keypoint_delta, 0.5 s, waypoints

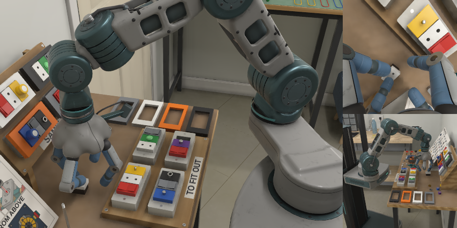R -171 553 547, 0 100 0, -22 0 -97, 48, tips 0 -33 129, 33 0 158, 0 34 127, -32 0 158. Base. Camera 1453, 0 58 81, 100 0 0

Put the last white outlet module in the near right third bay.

R511508498500499505498499496t500500500i500500500m500499500r498500500 B500500500
